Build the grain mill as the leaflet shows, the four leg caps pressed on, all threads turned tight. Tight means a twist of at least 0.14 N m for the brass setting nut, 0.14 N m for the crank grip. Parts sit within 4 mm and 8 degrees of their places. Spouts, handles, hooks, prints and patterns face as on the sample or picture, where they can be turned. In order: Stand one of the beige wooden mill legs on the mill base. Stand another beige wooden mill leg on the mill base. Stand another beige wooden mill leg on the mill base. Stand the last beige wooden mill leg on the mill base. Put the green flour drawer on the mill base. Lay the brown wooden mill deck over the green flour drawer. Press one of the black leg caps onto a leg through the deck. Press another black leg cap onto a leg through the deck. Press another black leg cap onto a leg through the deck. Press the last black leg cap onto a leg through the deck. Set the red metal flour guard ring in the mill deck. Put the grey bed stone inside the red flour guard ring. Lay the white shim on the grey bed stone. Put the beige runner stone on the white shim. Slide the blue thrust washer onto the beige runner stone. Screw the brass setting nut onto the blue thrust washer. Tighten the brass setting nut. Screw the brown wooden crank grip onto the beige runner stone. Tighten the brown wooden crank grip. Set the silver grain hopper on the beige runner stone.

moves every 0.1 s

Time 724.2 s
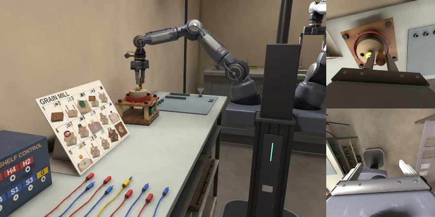C515 R723520663500600500594500466110e727467585 L468566631500600500556500583033e544492644

L501500499500443500500
L501499499500444500500e499507510
L501499499500444500500
L501499499500444500500
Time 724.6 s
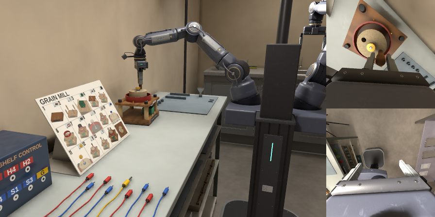C515 R723520663500600500594500466110e727467585 L468566631500600500465500594033e543494648

L501499499500444500500
L501499499500444501500
L500500499500444501500
L501499499501444500500e498509509
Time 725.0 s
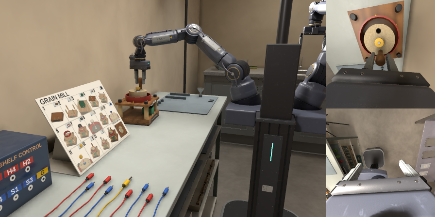C515 R723519663500600500594500466110e727467585 L468566631500600500408500538033e543497651

L501499499501444500500
L501499500500444500500
L501499499500448500481
L501499499500467500500
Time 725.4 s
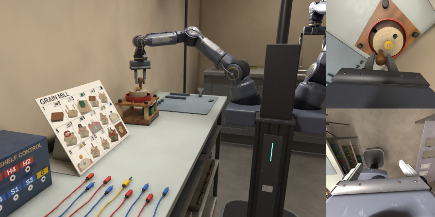C515 R723519663500600500594500466110e727467585 L468566631500600500405500469033e542500655

L501499498500487500500
L501499499500503500500
L501499499500513500500
L501499499500530500500
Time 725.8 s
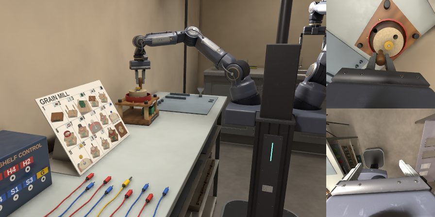C515 R723520663500600500594500466110e727467585 L468566631500600500404500472024e542500655

L501499499500546500500e501495495
L500499499501553500500
L500499499501554500500
L500500499500556500500
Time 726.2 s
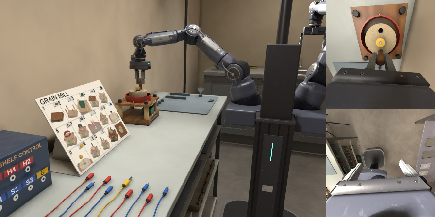C515 R723519663500600500594500466110e727467586 L468566631500600500412500547024e543498652

L501500499500555500500
L501500499500555500500e501495494
L501501499501554500500
L501501499500555500500
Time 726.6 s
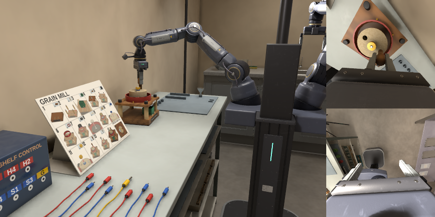C515 R723520663500600500594500466110e727467586 L468566631500600500464500593024e543495649

L501502499500556500500
L500502499500555500500
L500502499501555500500
L500503499501555499500
